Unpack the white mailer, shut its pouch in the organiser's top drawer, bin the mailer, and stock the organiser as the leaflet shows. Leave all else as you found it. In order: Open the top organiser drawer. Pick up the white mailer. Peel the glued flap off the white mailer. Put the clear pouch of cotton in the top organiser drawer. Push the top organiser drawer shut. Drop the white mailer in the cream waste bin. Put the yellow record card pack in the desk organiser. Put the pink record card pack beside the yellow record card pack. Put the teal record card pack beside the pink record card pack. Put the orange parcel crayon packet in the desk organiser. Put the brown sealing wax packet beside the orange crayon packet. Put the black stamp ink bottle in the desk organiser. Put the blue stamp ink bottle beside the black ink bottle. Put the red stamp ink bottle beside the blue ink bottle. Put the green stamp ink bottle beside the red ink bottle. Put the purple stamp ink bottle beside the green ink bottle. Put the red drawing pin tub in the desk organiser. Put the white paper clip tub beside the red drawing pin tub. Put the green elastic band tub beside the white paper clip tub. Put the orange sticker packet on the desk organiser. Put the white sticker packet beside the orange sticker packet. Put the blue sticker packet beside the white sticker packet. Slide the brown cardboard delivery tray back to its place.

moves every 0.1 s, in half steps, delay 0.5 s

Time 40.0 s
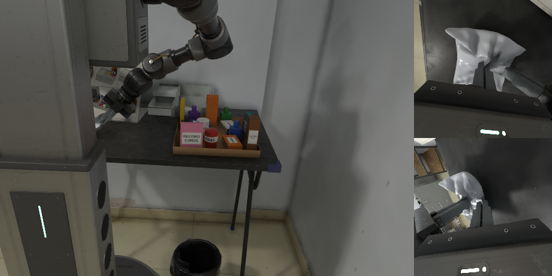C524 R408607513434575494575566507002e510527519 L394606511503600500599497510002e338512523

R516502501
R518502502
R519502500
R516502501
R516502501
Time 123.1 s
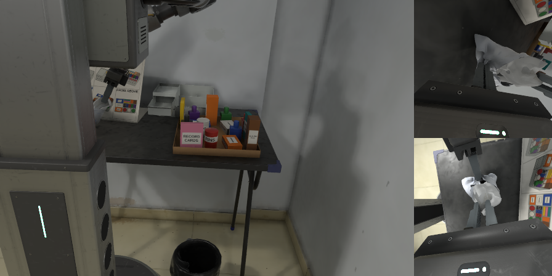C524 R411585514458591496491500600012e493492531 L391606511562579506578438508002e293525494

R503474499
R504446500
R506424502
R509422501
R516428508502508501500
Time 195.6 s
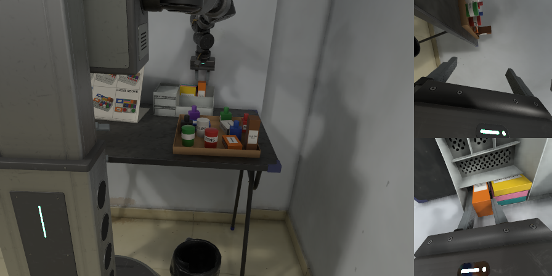C524 R500587603501597526400501503037e510499528 L438592439594509533519406471110e316576441

hold
R500496500
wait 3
R500500500500500500509
hold
hold
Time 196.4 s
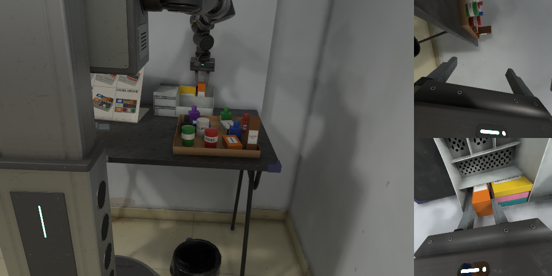C524 R500588603501596526400501503037e510500528 L438592439594509533519406471110e316576441

hold
R500494500
R502472497e514472497
R505446489
R513424465
R523420439
R535436416
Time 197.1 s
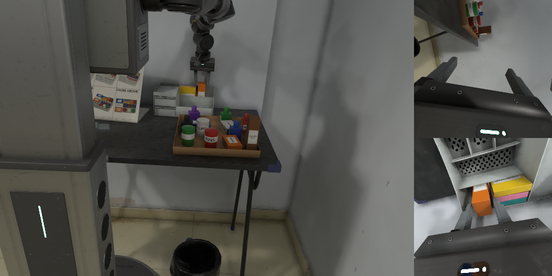C524 R499587603501596526400501503046e510500528 L438592439594509533519406471110e316576441

R543460397500498500503e617462437
R547486387e611476431
R546498384
R546506384
R547508383497498501500
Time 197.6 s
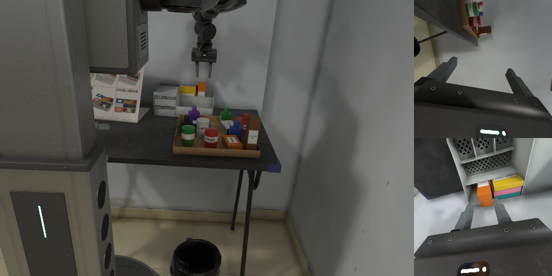C524 R502575597502596527400501503046e522489524 L437592439594509533519406471110e316576441

R547508383
R547506383
R548506386499498502500e567504410
R548506386499498502503e565504404
R546506384
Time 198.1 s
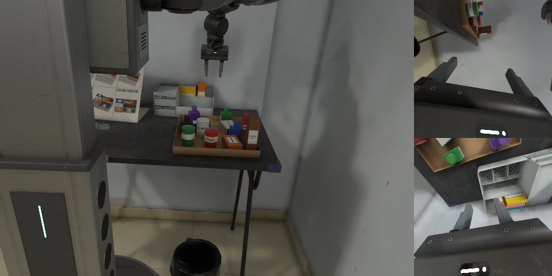C524 R513570571502596527400501502049e548484508 L438592439594509533519406471110e316576441

R545504386
R546508384
R547506387498498499500
R548506386
R548506386
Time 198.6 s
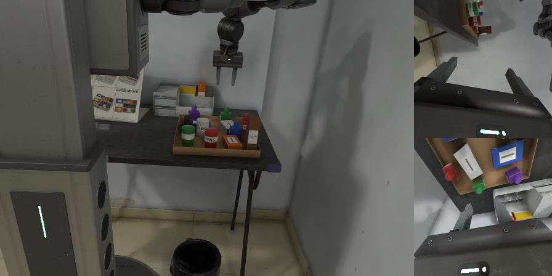C524 R524571543501596527400500501049e567486486 L438592439594509533519406471110e316577441

R545508386499498502500
R543510392
R536512411e498522375
R525514435e492520409
R512510467e494512453
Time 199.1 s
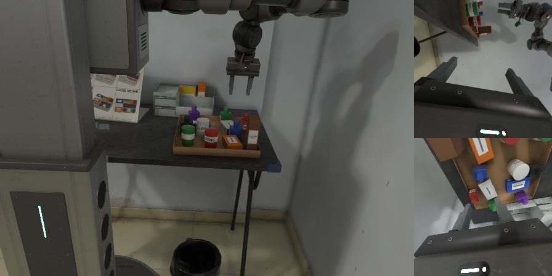C524 R536573515501596527400501499052e578490457 L438592439594509533519406471110e316577441

R505506489e498502484
Re499500502
hold
R499498502
hold
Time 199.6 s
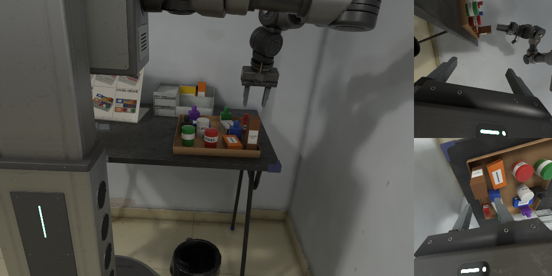C524 R545575491500596526400500499052e580496425 L438592439594509533519406471110e316577441

R500510500
R500530500
R501546498
R502550497
R502538497
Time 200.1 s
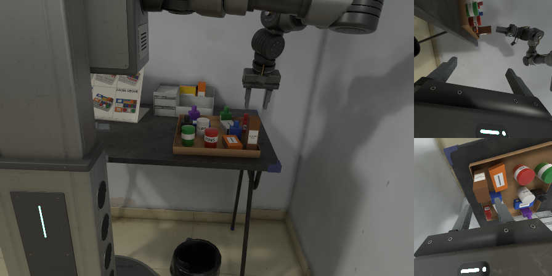C524 R546576490500597526400500499052e580496423 L438592439594509533519406471110e316577441

hold
hold
hold
R500500500500500500497
hold
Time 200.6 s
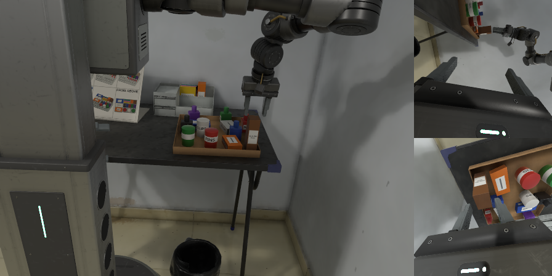C524 R546583490500597526400500499052e580496425 L438592439594509533519406471110e316577441

hold
R500500500500500500497
hold
R500500500500500500497
hold
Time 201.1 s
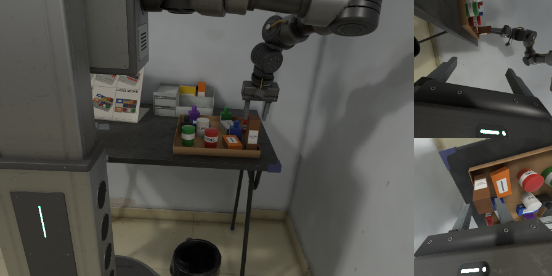C524 R546586489500597526400500499052e580496425 L438592439594509533519406471110e316577441

R498500499500500500497
hold
R500500500500500500497
hold
R500498500500500500497
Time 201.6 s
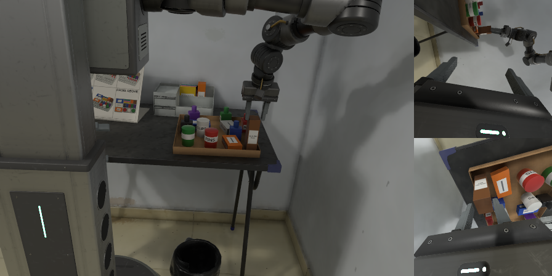C524 R546586489500597526400500499044e580496425 L438592439594509533519406471110e316577441

hold
hold
R499484502
R497458505e499504494
R494428517
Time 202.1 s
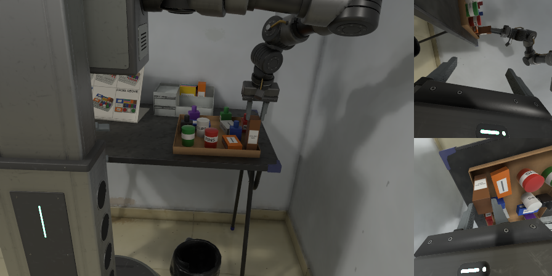C524 R546586489500597526400500499037e580496425 L438592439594509533519406471110e316577441

R489406536
R481406559
R472420584
R467444603
R465462613500502500500
R464476615
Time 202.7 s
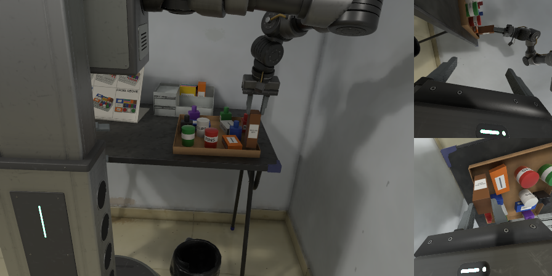C524 R546579490499597526400500499037e580497424 L438592439594509533519406471110e316577441

R461482615
R461484615500502500500e462470621
R461484615e459462612
R462482618e451454606
R463484616e445462600
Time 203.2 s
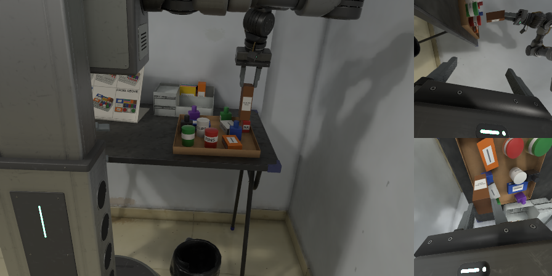C524 R540562510500597526400500499037e580490449 L438592439594509533519406471110e316577441

R464482615501502498500e441472595
R464482615e437478590
R464484615
R463484616503502499500
R463482616
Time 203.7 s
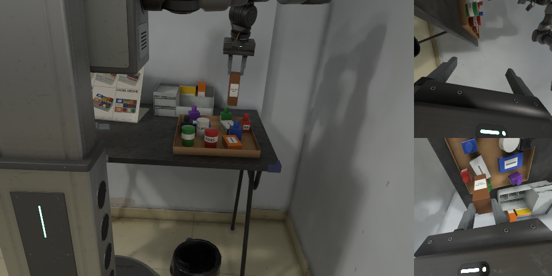C524 R530558539500597525400500500037e571482478 L438592439594509533519406471110e316576441

R464484615
R464484615500502500500
R464486615e386492577
R467492603e386496567
R475498579
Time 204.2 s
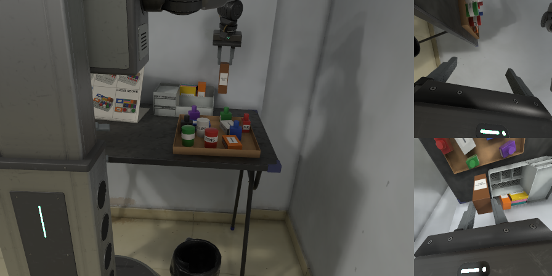C524 R521554568501597525400500502037e554477501 L438592439594509533519406471110e316577441

R485502550
R495502523
hold
hold
hold
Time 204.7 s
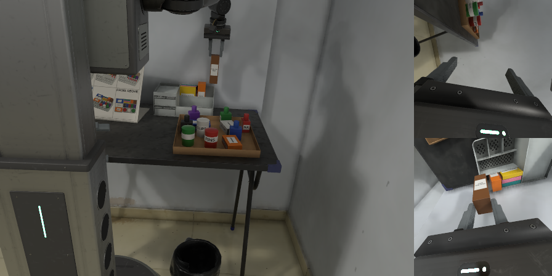C524 R512551595500597525400500503037e528475520 L438592439594509533519406471110e316576441

R501508498503502499500
R501518498504502498500
R499526497
R496524500
R496524500
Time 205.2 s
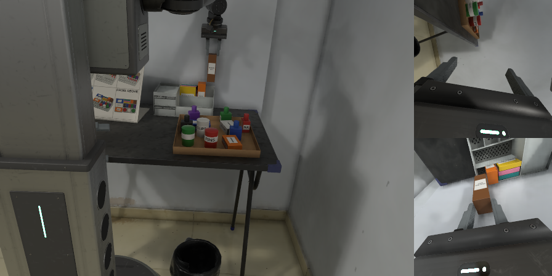C524 R510551602501597525400500503037e519477524 L438592439594509533519406471110e316577441

R494524498
R497528498
R499532502
R501536506
R499542509
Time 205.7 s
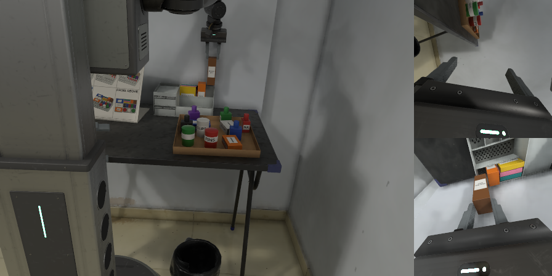C524 R510556601502596527400501504037e521479524 L438592439594509533519406471110e316577441

R498546506
R499552502
R503556499
R503560499
R501554498
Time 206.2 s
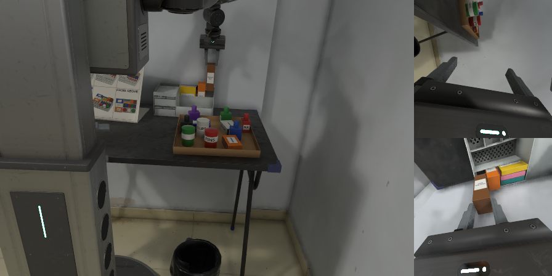C524 R509563602502596527400501504037e520484524 L438592439594509533519406471110e316577441

R499540497
R499526497
R501520498
R500510500
hold
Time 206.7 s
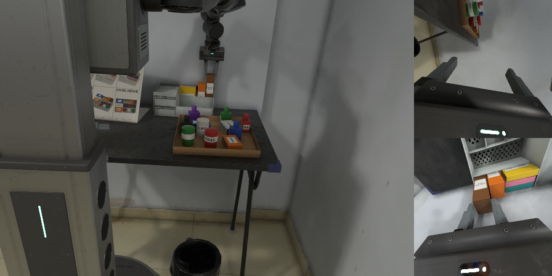C524 R510577602502596527400501504037e518493526 L438592439594509533519406471110e316577441

R500498500
hold
hold
R500500500498500499510
hold
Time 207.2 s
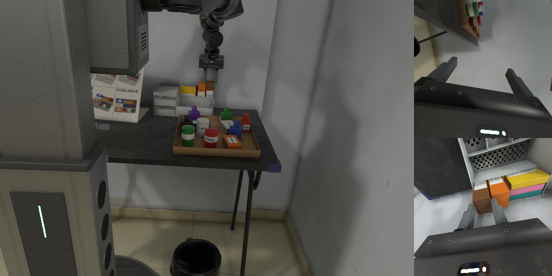C524 R510584602502596527400501504037e517498526 L438592439594509533519406471110e316577441

hold
hold
R498492489
R494478472e542470487
R484474444494500501500
R474488412492498502497
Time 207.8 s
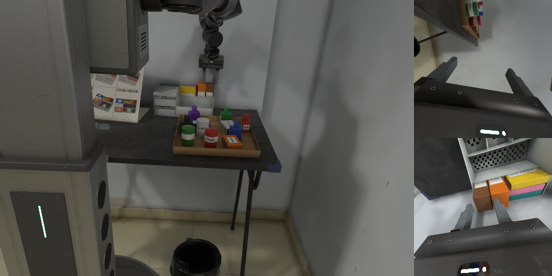C524 R509584602502596526400501504047e516498526 L438592439594509533519406471110e316577441

R469506390487498501500
R467514378487500501500
R465516380487500501500e550500470 Le500502500
R465518380487500501500e540500476
R465518380487500501497e533504478 Le501502498
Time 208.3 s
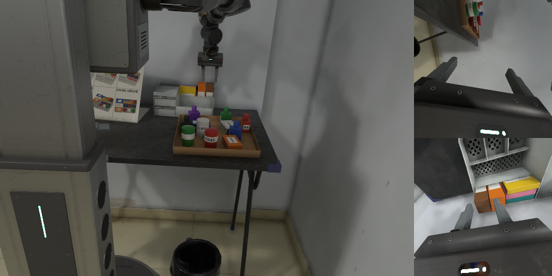C524 R508580595502597525400501504047e522493524 L438592439594509533519406471110e316576441

R464518379487500501500e530508479
R467518378486498503500e521512485
R465514380486498503500
R465518377486500500500
R464520379486500500500
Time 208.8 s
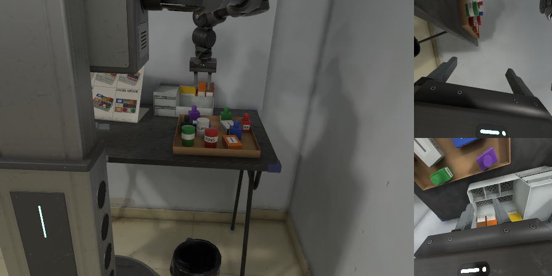C524 R499584566502599516400501503041e537493516 L438592439594509533519406471110e316576441

R468520394487500501497
R477522421490500501497
R487520451
R494512477
R497504493
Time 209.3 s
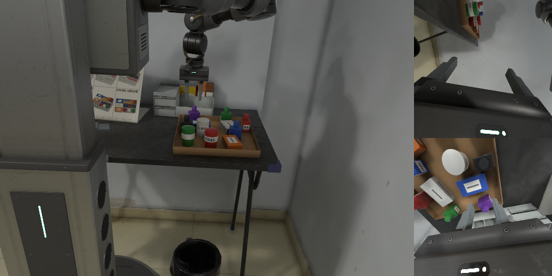C524 R491588537501600506400501503041e542495512 L438592439594509533519406471110e316577441

hold
hold
hold
hold
R500520500
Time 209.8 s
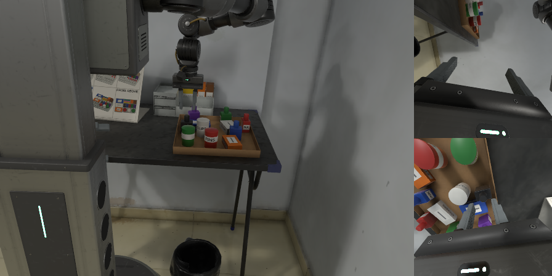C524 R487592523501600501400500503038e542500513 L438592439594509533519406471110e316577441

R500540500e497518501
R499550497499498502500e497528498
R499546497499498502497
R499530497
R500512500500500500497
hold
R500500500500500500497
hold
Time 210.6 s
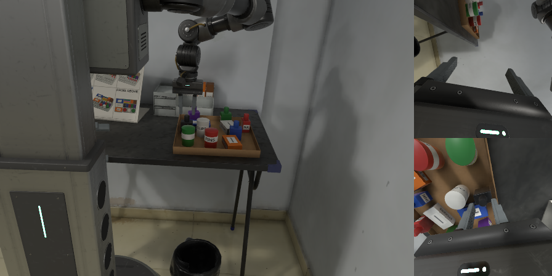C524 R487598523500600500400500502038e541503513 L438592439594509533519406471110e316576441

R500500500500500500497
hold
R500498500500500500497
hold
R500500500500500500497
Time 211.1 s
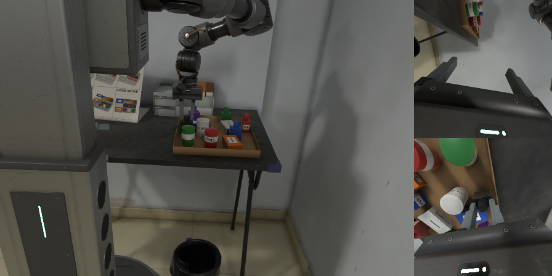C524 R487602522500600500400500502029e541506512 L438592439594509533519406471110e316577441

hold
R500500500500500500497
hold
R500496500
R500472500
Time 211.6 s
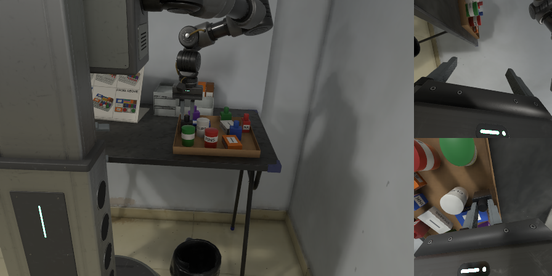C524 R487601522500600500400500502023e541506512 L438592439594509533519406471110e316577441

R500442504
R496412517e498426511
R495398530500498500500e493406515
R493404543500482500500e487402513
R493422555500462500500e478416512
R492438576500440500500e471432515
R491450592500426500500e462450518
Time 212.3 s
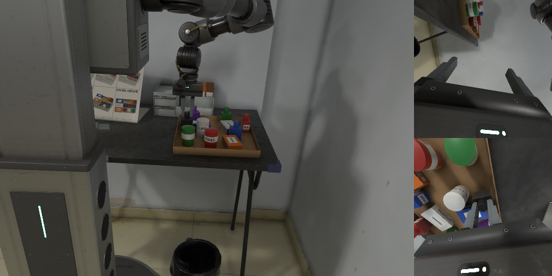C524 R487597523500600500400500502020e541503512 L438592439594509533519406471110e316577441

R487458608500420500500e450462525
R485468612501422498500e440472530
R483470618501420498500e429474533
R485470619502420501500e422476533
R486474617502420501500
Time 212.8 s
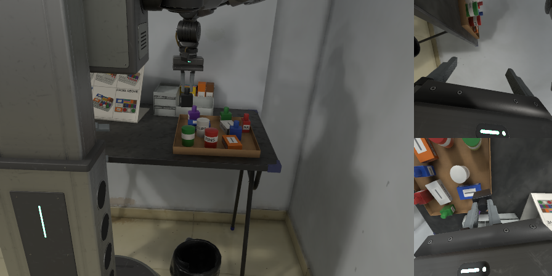C524 R486576534500600500402500479020e538482515 L438592439594509533519406471110e316577441

R487480613503418499500
R487494601503420499500
R489512583501428498500
R492540571501448498500
R494566558501470498500e418580523
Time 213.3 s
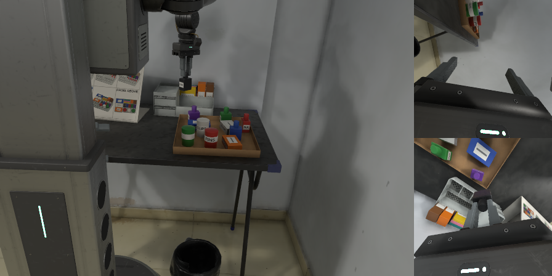C524 R482567561500600499436499423020e523474522 L438592439594509533519406471110e316577441

R497576538
R498572518
R501544506
hold
R501502498
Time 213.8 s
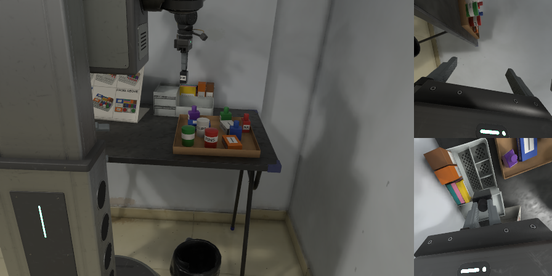C524 R479567585500600500492499400020e499477529 L438592439594509533519406471110e316577441

hold
hold
hold
R500510500500498500500
R497522501
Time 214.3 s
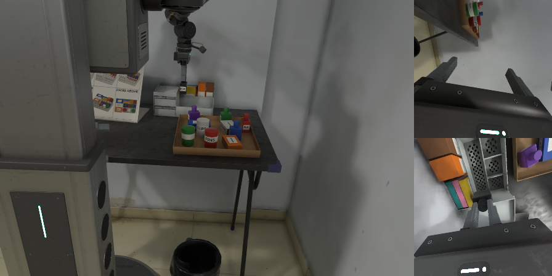C524 R478580590500600500496500400020e490491531 L438592439594509533519406471110e316576441

R496534502
R498538503
R500538507
R502534508
R498532506
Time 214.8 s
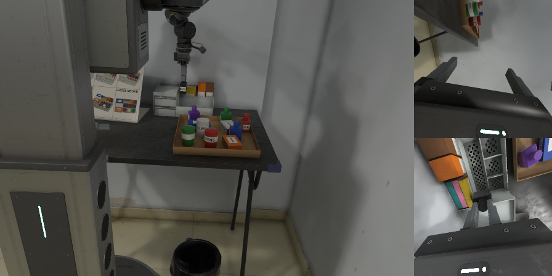C524 R478581590500600500497500400020e490491531 L438592439594509533519406471110e316576441

R499534502
R497538501
R497538501
R494536498
R494528498
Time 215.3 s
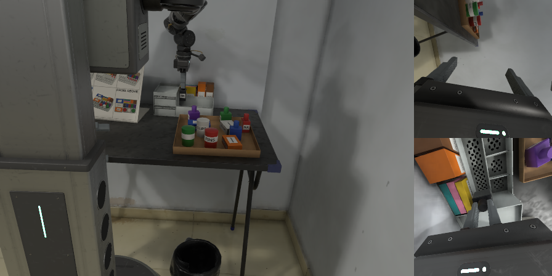C524 R478590591500600500497500400020e484500531 L438592439594509533519406471110e316576441

R497520498
R498510499
hold
R500502500
hold
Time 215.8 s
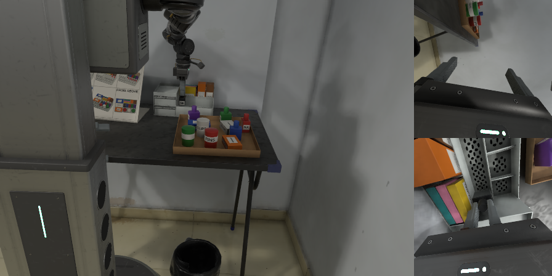C524 R477598591500600500497500400020e479508529 L438592439594509533519406471110e316576441

hold
hold
R500500500500500500506
hold
hold
